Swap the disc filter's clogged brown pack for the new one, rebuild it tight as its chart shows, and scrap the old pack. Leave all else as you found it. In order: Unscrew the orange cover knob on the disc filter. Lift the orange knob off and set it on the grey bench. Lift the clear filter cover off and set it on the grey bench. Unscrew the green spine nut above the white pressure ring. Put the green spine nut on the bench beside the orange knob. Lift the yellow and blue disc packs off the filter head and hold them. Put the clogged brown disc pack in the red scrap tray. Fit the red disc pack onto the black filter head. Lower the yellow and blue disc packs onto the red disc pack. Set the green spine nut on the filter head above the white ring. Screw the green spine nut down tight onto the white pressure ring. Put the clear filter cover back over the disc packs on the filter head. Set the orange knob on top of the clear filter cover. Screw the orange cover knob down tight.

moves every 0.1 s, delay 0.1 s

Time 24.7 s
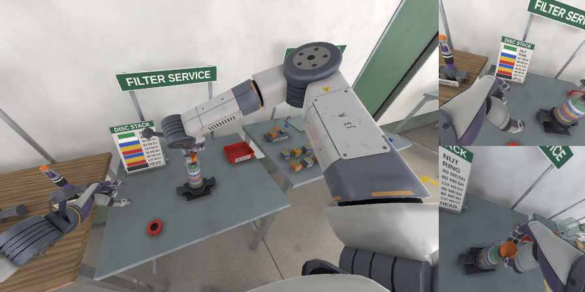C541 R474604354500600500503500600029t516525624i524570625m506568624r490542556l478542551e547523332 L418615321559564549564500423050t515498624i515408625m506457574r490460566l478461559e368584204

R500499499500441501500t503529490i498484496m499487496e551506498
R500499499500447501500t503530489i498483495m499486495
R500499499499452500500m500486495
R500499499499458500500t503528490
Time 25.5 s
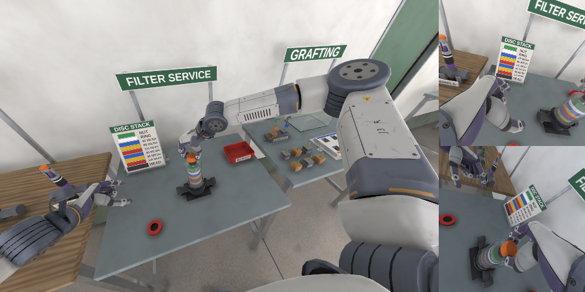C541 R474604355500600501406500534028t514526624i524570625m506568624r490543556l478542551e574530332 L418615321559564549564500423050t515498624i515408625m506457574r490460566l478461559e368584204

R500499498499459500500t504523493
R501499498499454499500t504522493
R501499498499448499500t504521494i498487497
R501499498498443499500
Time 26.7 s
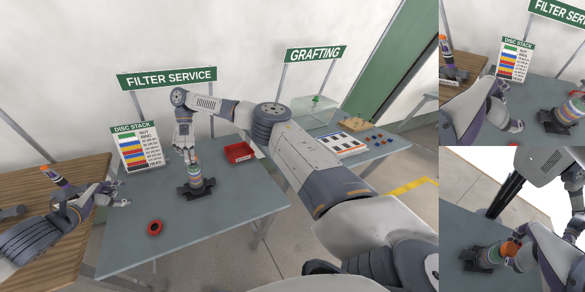C541 R473604354499600501518501402029t515525624i524569625m506568624r490543556l478542551e536555337 L419615321559564549564500423050t515498624i515408625m506457574r490460566l478461559e369584204

R502497500500442499500e464461485
R503497500500445499500e474468488
R502497500500464499500
R502498500500484499500
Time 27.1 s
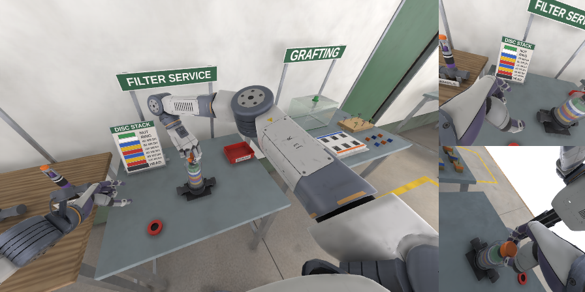C541 R474604354499600500579501438029t515525624i524569625m506568624r490543556l478542551e523543332 L419615321559564549564500423050t515498624i515408625m506457574r490460566l478461559e369584204

hold
hold
Ri498488497m500491497
R502497501500503500500t502512498i499494499m500495499
R502497501500506500500t500499500i500501500m500501500
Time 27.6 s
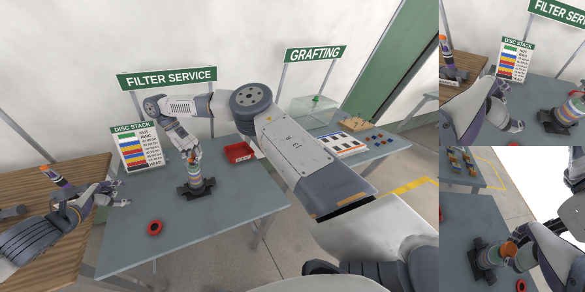C541 R473604354500600500583500444029t515524624i524569625m506568624r490543556l478542551e521542331 L418615321559564549564500423050t515498624i515408625m506457574r490460566l478461559e368584204

R502498500500514500500t500498500i500502500m500502500
R501498500500523500500t501496500i500505500m500504500
R501499500500538500500t501494500i500507500m500507500r500499502l500499502e511505505
R500500500500551500500t502494499i500505500r500499504l500499503
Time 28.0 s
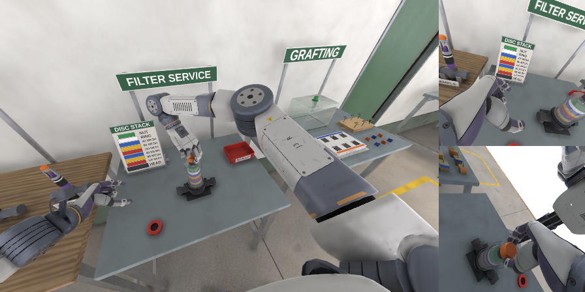C541 R474604354500600500574500433035t514521624i523571625m506570625r490543556l478542551e522543332 L418615321559564549564500423050t515498624i515408625m506457574r490460566l478461559e368584204

R500501500500558500500i500503500r501497505l501498506e532503511
R500501500499560501500t500499500r500499506l501499503
R501500500499561501500
R501500499499560501500r500500504l500500502
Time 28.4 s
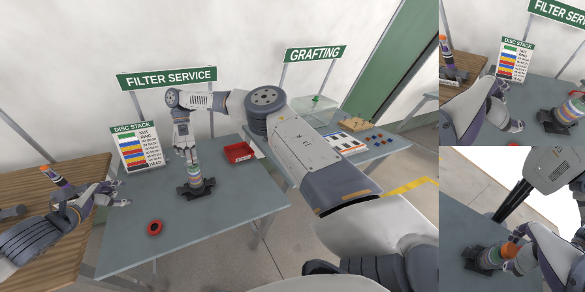C541 R474604354500600501513501401046t516515624i523576625m506576625r490540561l478540555e533544335 L418615321559564549564500423050t515498624i515408625m506457574r490460566l478461559e368584204

R500499499500561500500t500501500r500500502
R499499499500561501500r500500502e563489499
R499499499500560501500l500500502
R500499499500559501500r500500501e549475490
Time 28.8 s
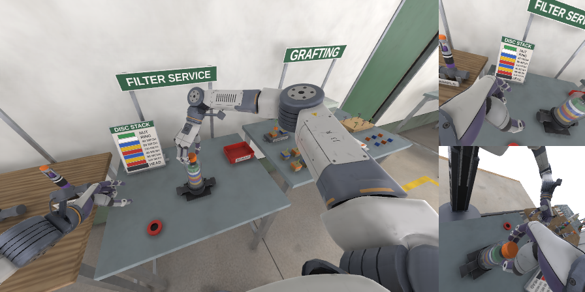C541 R474604354501600501439501421045t515516624i523576625m506576625r490540565l478540557e555543338 L418615321559564549564500423050t515498624i515408625m506457574r490460566l478461559e368584204

R499500499500558501500
R499499499500556501500e521453483
R499500499500547502500
R499499499501536501500l501499501
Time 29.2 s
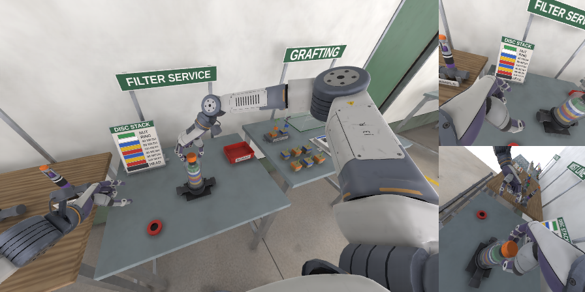C541 R474604354501600500401501485045t515517624i523576625m506576625r490540566l478540559e569531334 L418615321559564549564500423050t515498624i515408625m506457574r490460566l478461559e368584204

R499500499500528500500
R499500500500525500500
R501500501500525500500e466455478
R501500500500523500500e473468482
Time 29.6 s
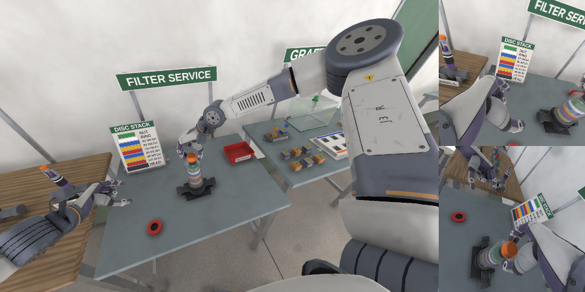C541 R474604354500600500405500530045t515517624i523576625m506576625r490540566l479539560e560509325 L418615321559564549564500423050t515498624i515408625m506457574r490460566l478461559e368584204

R500499499500521500500e484483489
R500500499500519500500e491492494
R500500501500519500500e494496497
R499500501500518500500e498502502
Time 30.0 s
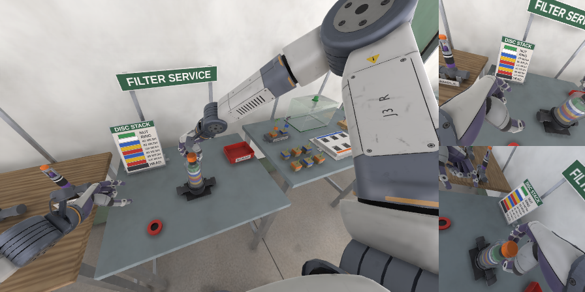C541 R474604354500600500415500552045t515517624i523576625m506576625r490540566l479539560e556504322 L418615321559564549564500423050t515498624i515408625m506457574r490460566l478461559e368584204

R499500500500519500500e503508506
R499500500500528500500e506518513
R500501500500543500500e502529519
R500500501500555500500e489532520
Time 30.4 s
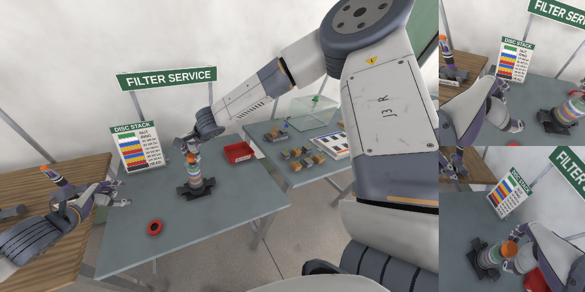C541 R474604354501600500432501573045t515517624i523576625m506576625r490540566l479539560e556507324 L418615321559564549564500423050t515498624i515408625m506457574r490460566l478461559e368584204

R500500501500559500500
R499500500500560500500
R499500499501560500500e452515504
R499500499500560499500e456524506
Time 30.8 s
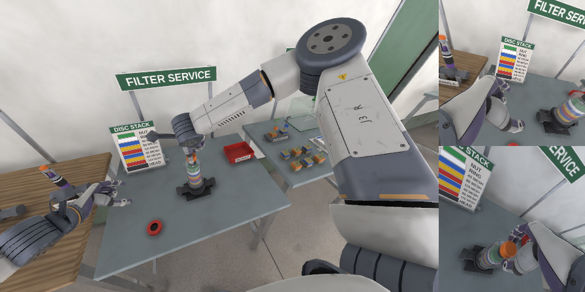C541 R474604354499600499498501600045t515517624i523576625m506576625r490540566l479539560e548515328 L418615321559564549564500423050t515498624i515408625m506457574r490460566l478461559e368584204

R501502500499560499500
R501502500499560499500
R500501499500560499500
R499500499500561500500e466520497
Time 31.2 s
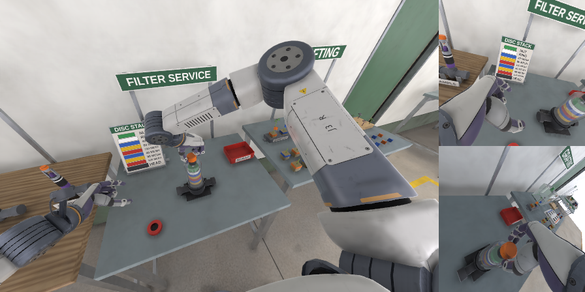C541 R474604355499600500569501573045t515517624i523576625m506576625r490540566l479539560e532524330 L418615321559564549564500423050t515498624i515408625m506457574r490460566l478461559e368584204

R499500499500560500500
R500500500500546500500
R500501500500524499500
R501501501500507500500
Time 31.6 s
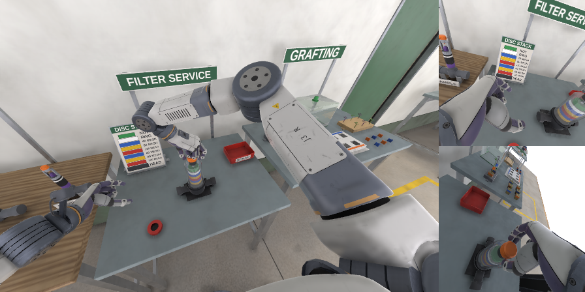C541 R474604354500600500600500502045t515517624i523576625m506576625r490540566l479539560e522533329 L418615321559564549564500423050t515498624i515408625m506457574r490460566l478461559e368584204

hold
hold
R500499500500497500500t500507500i500493500m500494500
R500499500500493500500t500503500i500499500m500499500
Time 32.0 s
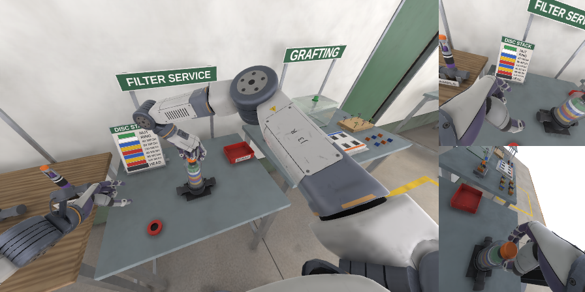C541 R474604354500600500600500500045t515517624i523576625m506576625r490540566l479539560e521533329 L418615321559564549564500423050t515498624i515408625m506457574r490460566l478461559e368584204

R500499500500485500500t501514498i500494499m500494499r500500498l500501498
R500500500500476500500t500504500i500496500m500496500r500500501l500501500
R500500500500462500500t499498500i500496500r500500501e513483499
R501500500500450500500i500500501m500497501r500500501l500500501
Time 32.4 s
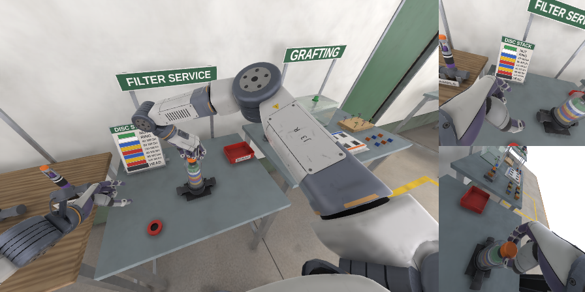C541 R474604354500600500599500517033t516523624i523571625m506571624r490540565l479539559e523531329 L418615321559564549564500423050t515498624i515408625m506457574r490460566l478461559e368584204

R501499500500443500500t500511498i500496499m500497499r500500499l500500499
R500499500500441500500t502526493i499489497m500491496r500500497l500500497e541491508
R500499500500441500500t503537487i498484495m499486494
R500499501500441501500t503533488r500500497
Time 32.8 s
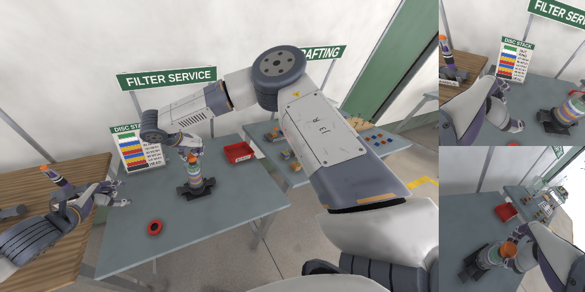C541 R474604354500600500565500576030t516524624i524569625m506568624r490540565l479540558e533525331 L418615321559564549564500423050t515498624i515408625m506457574r490460566l478461559e368584204

R500499501500441501500t502530490i498484496r500500497l501501498
R500499501500441500500t502531489i498483495m500487495l501501498e554500502
R500499500500441500500r500500497l501501498
R500499500500441500500t502529490i499484496r500500497l500500498e551506498
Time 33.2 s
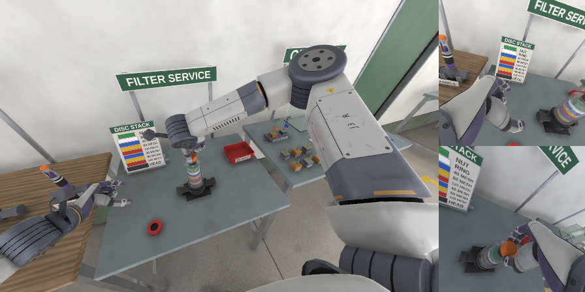C541 R473604354500600499493501600028t516525624i523569625m505567624r490540561l479540555e553524333 L418615321559564549564500423050t515498624i515408625m506457574r490460566l478461559e368584204

R500499500500446501500t501527491i499485496m501488496l500500498
R500499499500452501500t501526491i499486496m501489496r500501497l500500498
R499499499500457500500t501523492m500490496l500501498e522507498
R499499498500460500500t501522493i498487496m500490496
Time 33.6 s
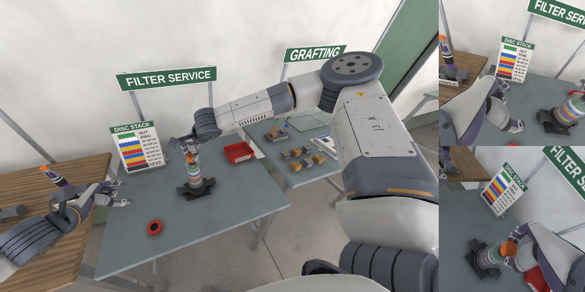C541 R474604354500600500430500571028t516526624i524570625m506568625r490540559l479541553e569527332 L418615321559564549564500423050t515498624i515408625m506457574r490460566l478461559e368584204

R499499498500462500500t501521494i498487497r499501499l500501499
R499499498499463501500i499488497m500490497e514534506
R499499498499461500500r500501499l500500499e508552510
R500499498499458500500r500501499e501564511
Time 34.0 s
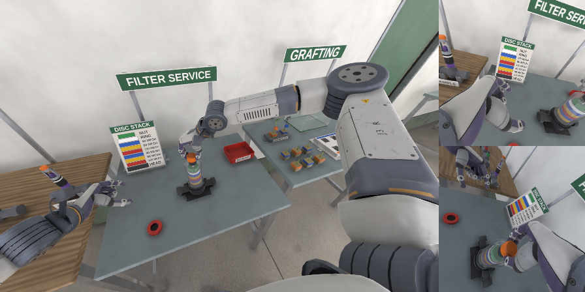C541 R474604354500600501404500528028t514525624i523569625m506568624r490542557l478542552e575533333 L418615321559564549564500423050t515498624i515408625m506457574r490460566l478461559e368584204

R500499498500454500500e489559510
R500499498499448500500
R500499498500443500500
R500499498500440500500t503520494i498489497r500501500
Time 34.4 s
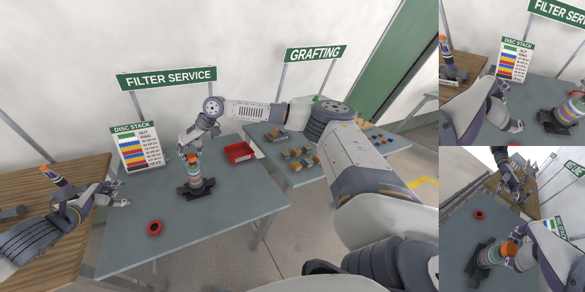C541 R474604354500600500404500471028t514525624i524569625m506568625r490542556l478542551e572555336 L418615321559564549564500423050t515498624i515408625m506457574r490460566l478461559e368584204

R501499498500440500500e443504506
R501499498500439499500e437494503
R501498498500440499500t504522493i499488497
R501498498501440499500e439492495
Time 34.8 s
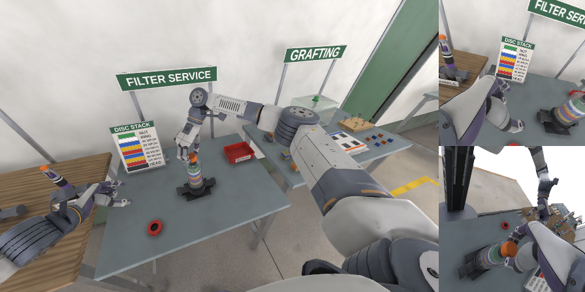C541 R473604354499600500452500412028t514525624i523569625m506568625r490543556l478542551e552558338 L418616321559564549564500423050t515498624i515408625m506457574r490460566l478461559e368584204

R502498498501440499500e444487491
R502498498501440499500e448475489
R502498499501442499500e457463486
R502497500501441499500e464459484
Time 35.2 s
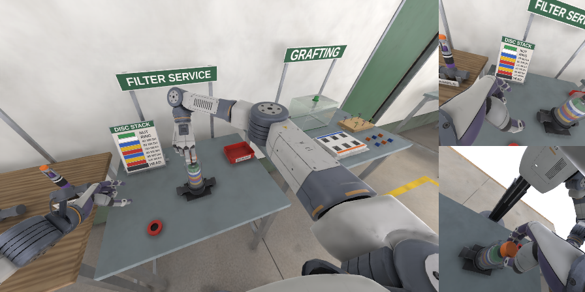C541 R473604354498600500527500404028t515524624i524568625m506566625r490543556l478542551e532553335 L418615321559564549564500423050t515498624i515408625m506457574r490460566l478461559e368584204

R503497500501446498500t501524493i498490497m500493497
R502497500501463498500e487483492
hold
hold
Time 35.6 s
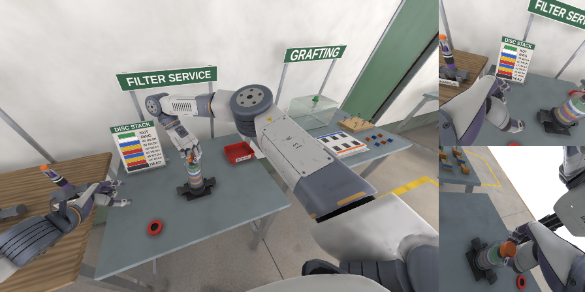C541 R474604354500600499582500443028t516524624i523568625m506566625r490543556l478542551e521542331 L419615321559564549564500423050t515498624i515408625m506457574r490460566l478461559e369584204

R502498500501500500500t500523493i499490497m500493497
hold
Rt500522494
R502497501501502500500t500511498i500495499m500497499
R502498500501504500500t500499500i500501500m500501500
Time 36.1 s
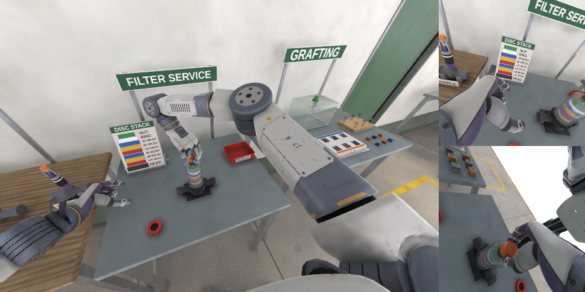C541 R473604354500600499583500444028t516524624i523568625m506566624r490543556l478542551e521542331 L418615321559564549564500423050t515498624i515408625m506457574r490460566l478461559e368584204

R502498500501510500500t500498500i500503500m500502500
R502498501501518500500t501496500i499505500m500504500
R501499501500531500500t500494499i500507500m500509500r500498502l500499502e508506504
R501500501500546500500r500497504l500499503
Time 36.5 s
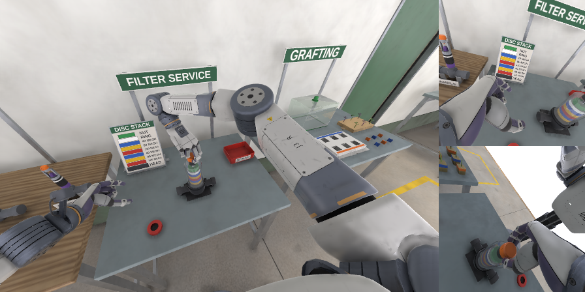C541 R474603354500600500569500427039t516518624i523573625m506571625r490543556l478541551e523543332 L418615321559564549564500423050t515498624i515408625m506457574r490460566l478461559e368584204

R500501501500556500500t499497500r500498507l501497504e527504510
R501501501500560500500t499500500m501502500l501499505
R501500500500560500500r500500504e549495511
R501500499500560500500t500501500r500500502l500500503e559500510
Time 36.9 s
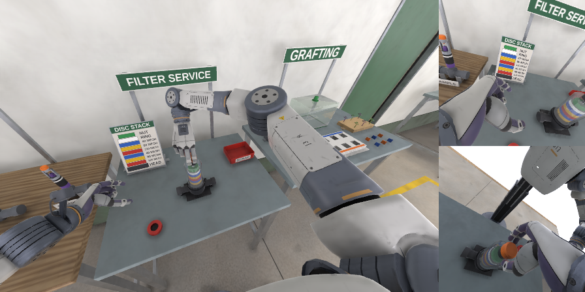C541 R474604354500600501511501401046t515516624i523576625m506576625r490541563l479539556e531544335 L418616321559564549564500423050t515498624i515408625m506457574r490460566l478461559e368584204

R500500500500561501500r500500502
R500500500500560501500r500500502l500500502
R500500500500561501500e560486497
R500499499500560501500
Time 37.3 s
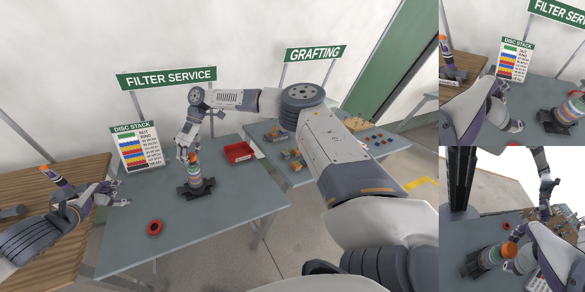C541 R474603354501600500430501428045t515516624i523576625m506576625r490540565l478539559e558542337 L418615321559564549564500423050t515498624i515408625m506457574r490460566l478461559e368584204

R500500499501559501500e543468488
R500500499501556501500
R500500499501550501500e511449482
R499500499500540501500
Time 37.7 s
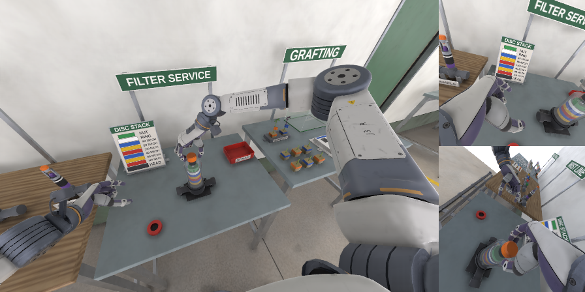C541 R474604354501600500401501486045t515516624i523576625m507576625r490541566l478539559e569533334 L418615321559564549564500423050t515498624i515408625m506457574r490460566l478461559e368584204

R499500499500532501500
R499500500500528500500
R500500500501527500500e464449475
R501499500500524500500e470464480
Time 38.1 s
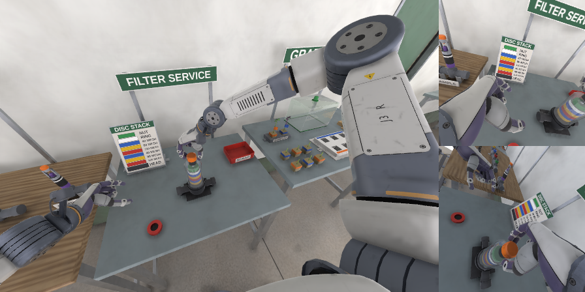C541 R473604354500600500404500528045t515516624i523576625m507576625r490541566l478539559e564515327 L418615321559564549564500423050t515498624i515408625m506457574r490460566l478461559e368584204

R500500499500521500500e482480488
R500500500500519500500e490491494
R500500501500519500500e492495496
R500500501500519500500e498500500
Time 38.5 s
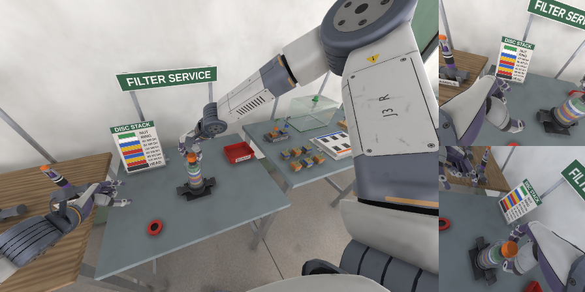C541 R474604354500600500415500553045t515516624i523576625m507576625r490541566l478539559e556505322 L418615321559564549564500423050t515498624i515408625m506457574r490460566l478461559e368584204

R499500500500520500500e502506504
R499500500500528500500e505515511
R499500500500541500500e502527518
R500500501500553500500e494537523
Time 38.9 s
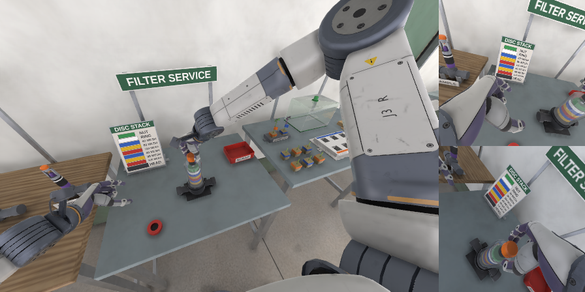C541 R474604354500600500436500577045t515516624i523576625m507577625r490541566l478539559e556506323 L418615321559564549564500423050t515498624i515408625m506457574r490460566l478461559e368584204

R500500501500559500500e478534520
R500500501500561500500
R499501499500561500500
R499501498500561499500
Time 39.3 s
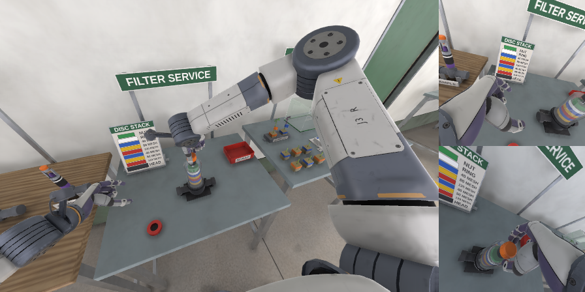C541 R474604355499600500506500600045t515516624i523576625m507577625r490541566l478539559e550518330 L418615321559564549564500423050t515498624i515408625m506457574r490460566l478461559e368584204

R500501498500560499500
R500501500500561499500
R500501500499561500500
R500501500499560500500e467522498
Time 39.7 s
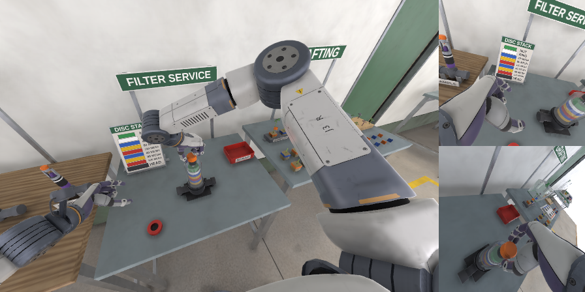C541 R474604355500600501575500566045t515516624i523576625m507577625r490541566l478539559e532523329 L418615321559564549564500423050t515498624i515408625m506457574r490460566l478461559e368584204

R500501499500559500500
R500500499500547499500
R500500500500527500500
R500500501500509500500
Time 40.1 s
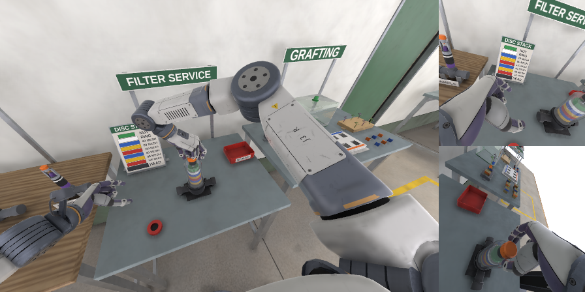C541 R474604354500600500600500503045t515516624i523576625m507577625r490541566l478539559e522531329 L418615321559564549564500423050t515498624i515408625m506457574r490460566l478461559e368584204

hold
R500500499
Rt500506500i501495500m500495500
R500500500500497500500t500503500i500499500m500499500
